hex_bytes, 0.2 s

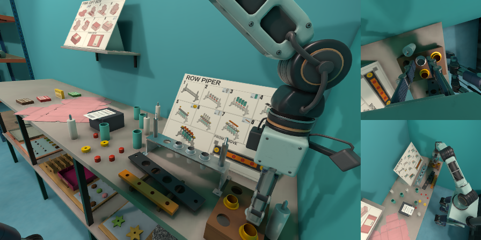R 187 282 242, 1 100 0, -56 0 -83, 39. Base. Camera 1165, 3 39 92, 100 -8 0

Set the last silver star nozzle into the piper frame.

8037FD834800800800B86800800800
